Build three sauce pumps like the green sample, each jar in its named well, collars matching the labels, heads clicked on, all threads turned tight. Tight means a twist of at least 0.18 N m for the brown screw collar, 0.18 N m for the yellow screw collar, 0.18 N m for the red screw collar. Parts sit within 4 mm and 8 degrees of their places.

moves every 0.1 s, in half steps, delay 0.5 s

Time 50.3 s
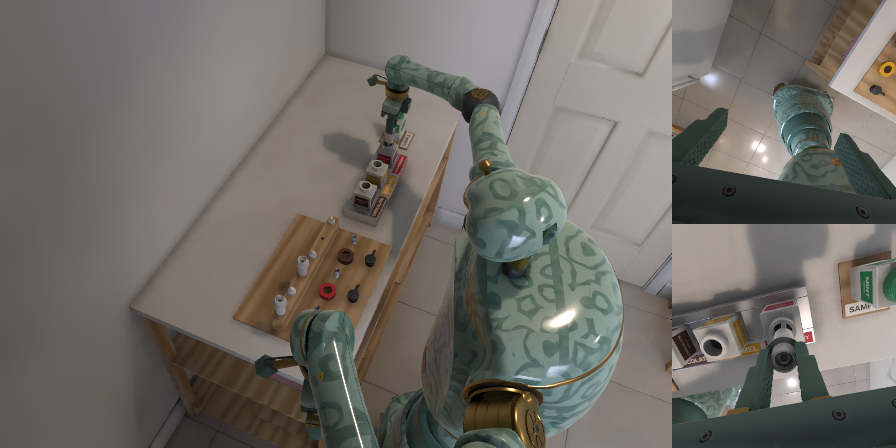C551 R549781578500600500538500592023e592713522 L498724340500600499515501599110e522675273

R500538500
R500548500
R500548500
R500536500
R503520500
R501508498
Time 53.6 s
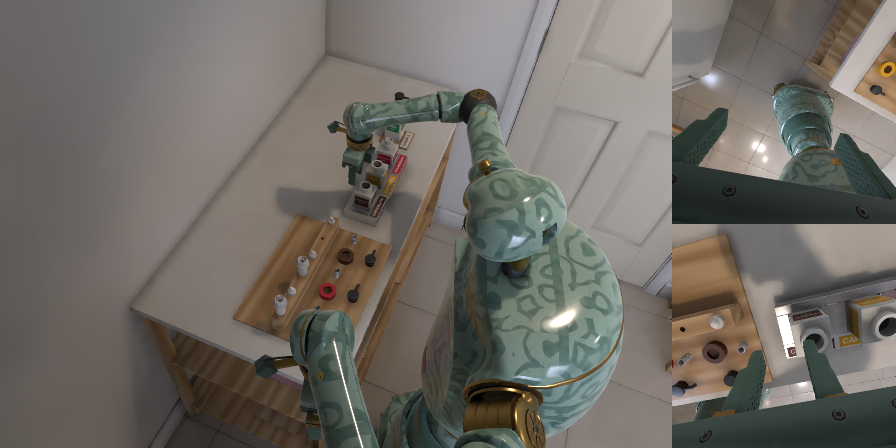C551 R518781523500600501538500592039e590714522 L498724340500600499515501599110e522675273

R446500398
R447502396
R446502398
R449506400
R452510407
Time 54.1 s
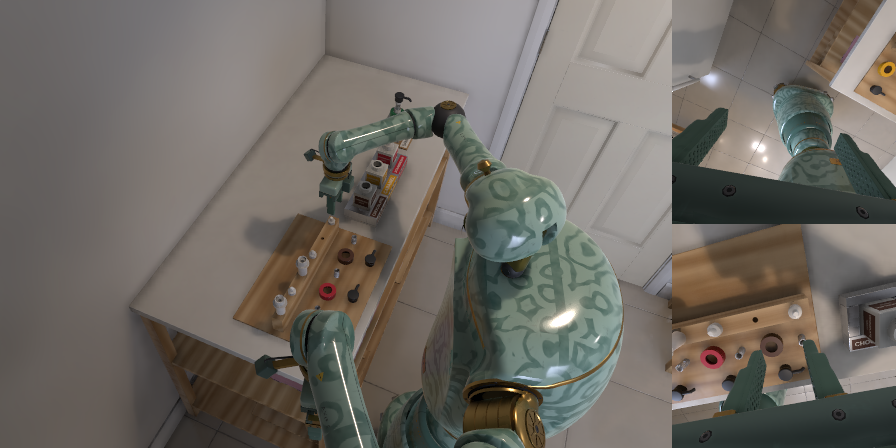C551 R503782496500600500539500592039e571723520 L498724340500600499515501599110e522675273

R468522436
R481528466
R494522488
hold
hold
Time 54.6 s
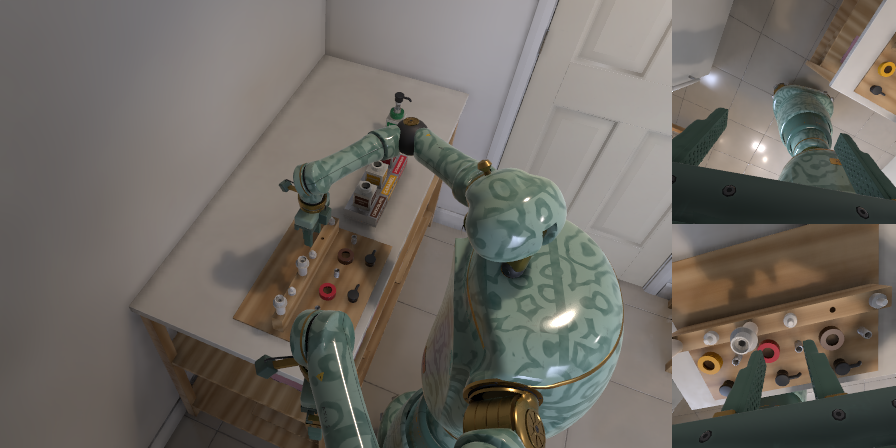C551 R489783469500600500539500592039e548729510 L498724340500600499515501599110e522675273

hold
R502516501
R502530501
R502532501
R500524500
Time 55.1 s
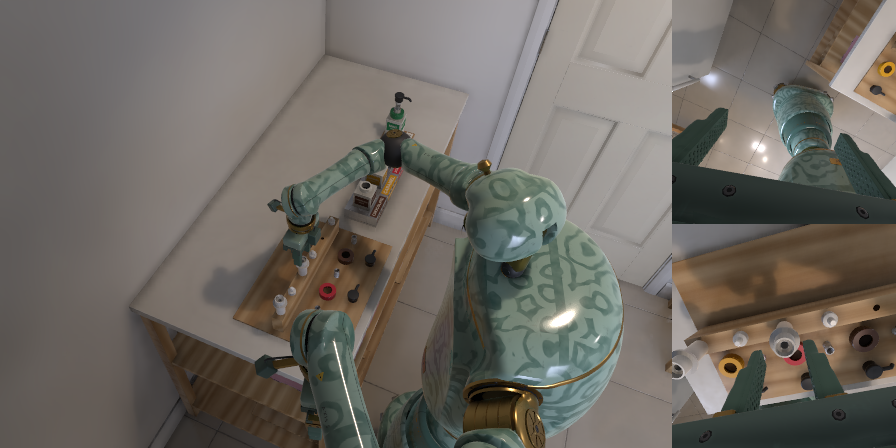C551 R484788460500600500539500592039e541732504 L498724340500600499515501599110e522675273

R500514500
hold
hold
hold
R502498501500500500479
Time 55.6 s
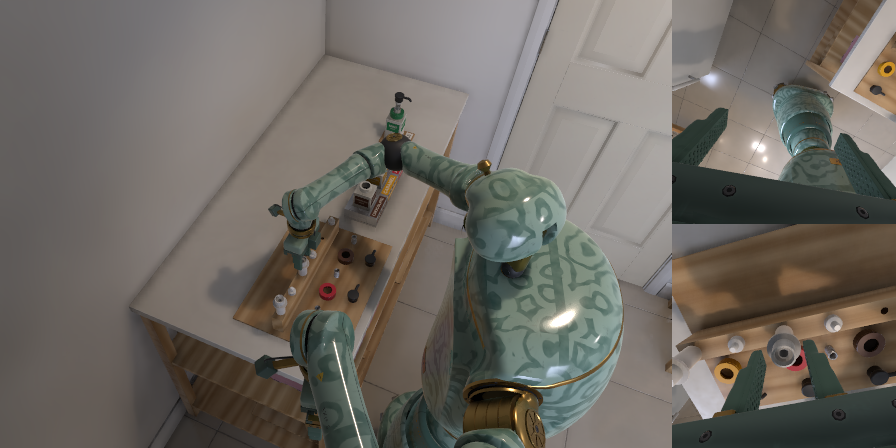C551 R484793460500600500539500592039e542735504 L498724340500600499515501599110e522675273

hold
hold
hold
R500484500
R500454500
R501422498
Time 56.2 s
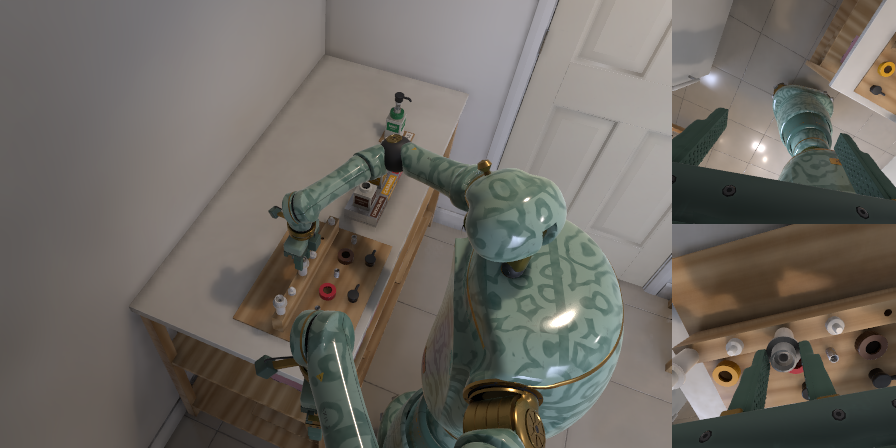C551 R484794460500600500539500592023e542736504 L498724340500600499515501599110e522675273

R503400500
R512394511
R528400533
R547422557
R562448578
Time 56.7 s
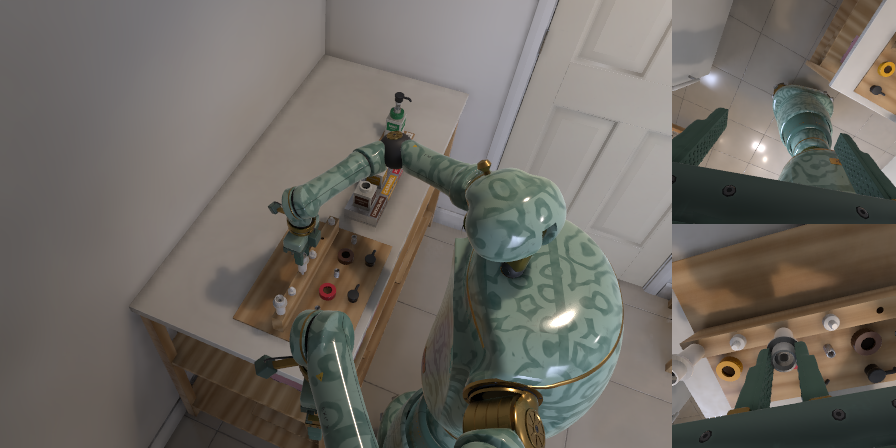C551 R484788460500600500539500592023e542734504 L498724340500600499515501599110e522675273

R569470588
R571480595
R571486595
R569486596
R566486599
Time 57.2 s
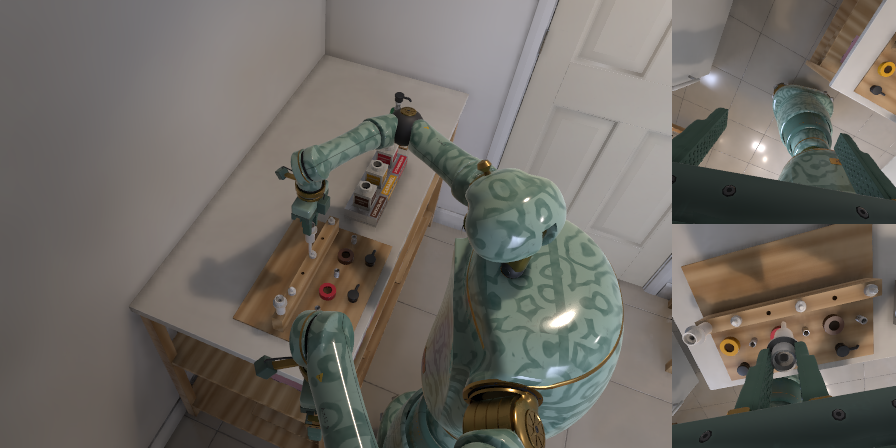C551 R491765468499600500539501592023e546720511 L498724340500600499515501599110e522675273

R562486601
R561486602
R560486601
R556486603
R550486604
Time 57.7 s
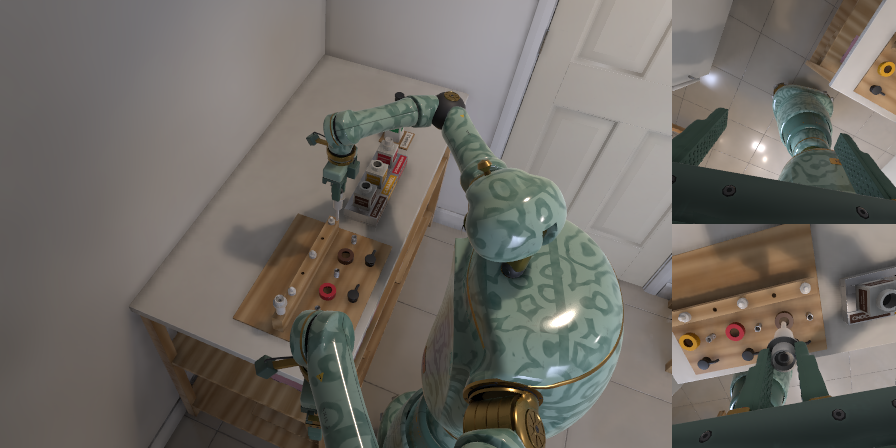C551 R508760492500600499539501592023e572715521 L498724340500600499515501599110e522675273

R549486606
R548486607
R546490606502500501500
R543498606
R537524595
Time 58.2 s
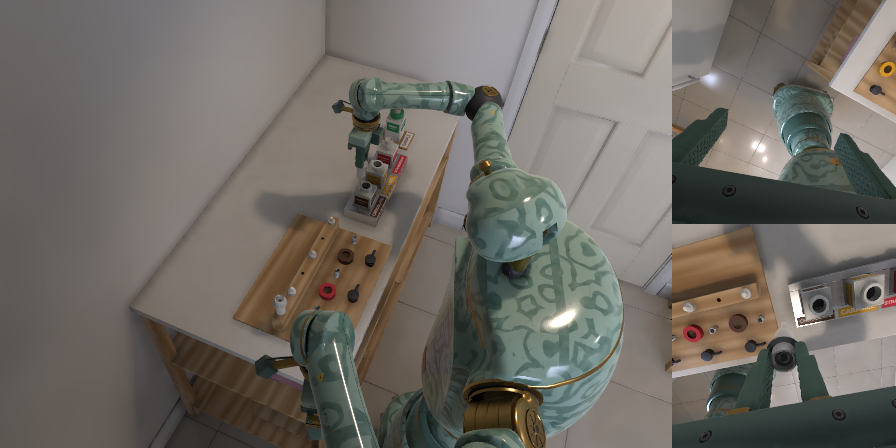C551 R523757519500600499539501592023e594711522 L498724340500600499515501599110e522675273

R527560572
R514588545
R506602519
R500594503
R498572499
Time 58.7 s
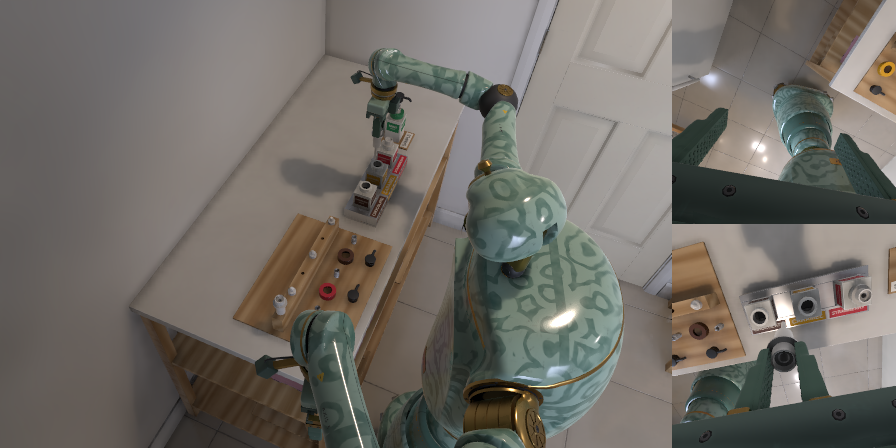C551 R535755546500600499539501592023e602708520 L498724340500600499515501599110e522675273

R498546499
hold
hold
hold
hold
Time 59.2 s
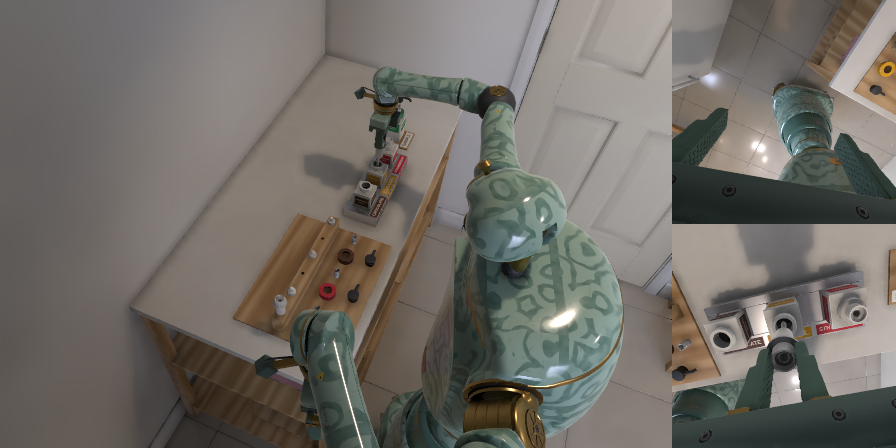C551 R538777554500600500538500592023e601710521 L498724340500600499515501599110e522675273

hold
R501504498
R503510500
R503526500
R500540500
R500548500
R500546500
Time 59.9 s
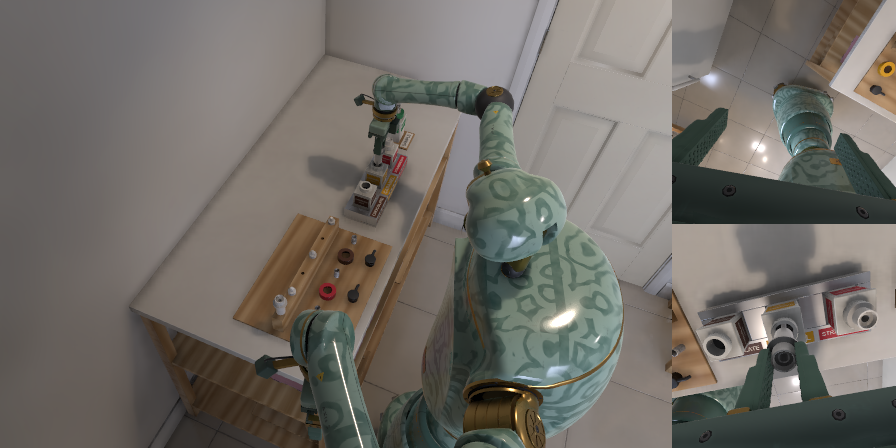C551 R538781554500600500538500592023e600710521 L498724340500600499515501599110e522675273

R503534500
R501522498
hold
R500502500
hold
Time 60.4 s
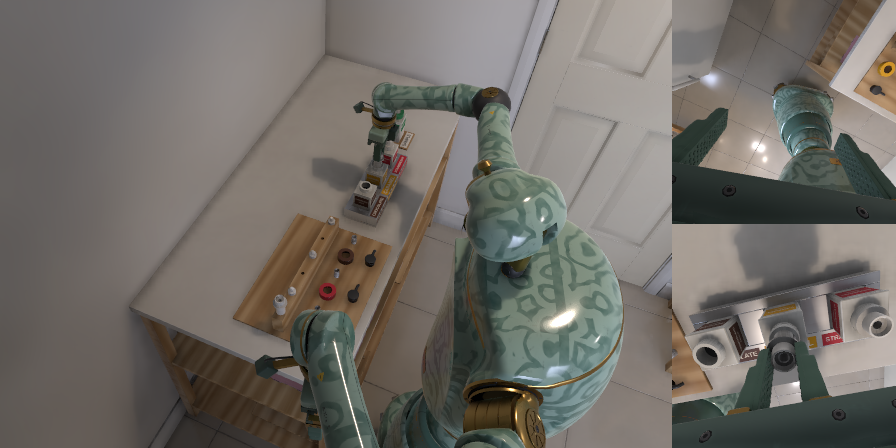C551 R538789554500600500538500592023e598711521 L498724340500600499515501599110e522675273

hold
R500500500500500500516
hold
hold
R503498500
R501494498
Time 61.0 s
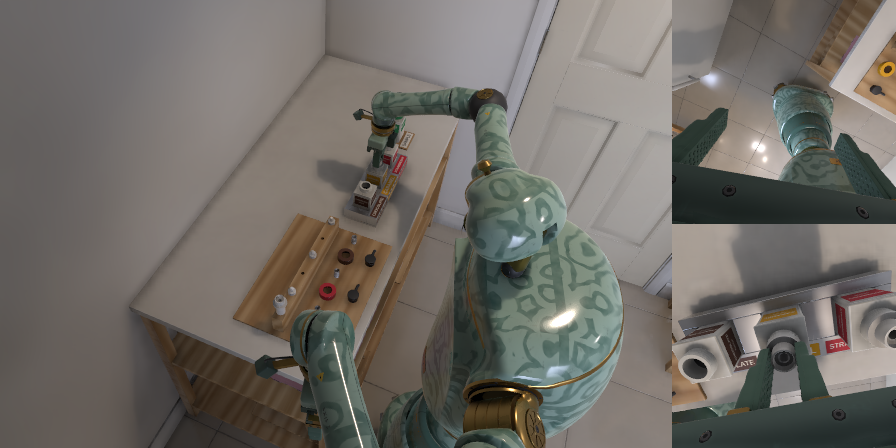C551 R538794554500600500538500592023e597712521 L498724340500600499515501599110e522675273

R500470497
R493444492
R471434469
R448442442
R433466423
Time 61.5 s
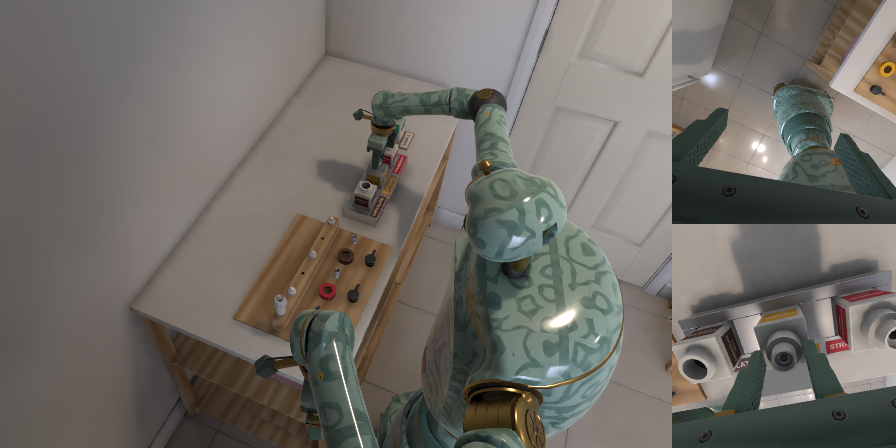C551 R538794554500600500538500592039e597712521 L498724340500600499515501599110e522675273

R426486415
R425498413
R427500411
R428502409e439514502
R431500409
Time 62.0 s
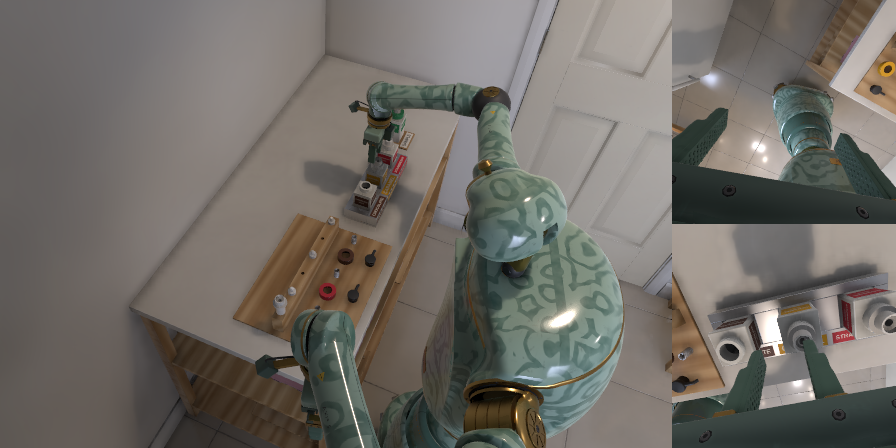C551 R533782548500600500538500592039e598711521 L498724340500600499515501599110e522675273

R432500407500500500500
R437504404
R440502403
R443500403
R445500400
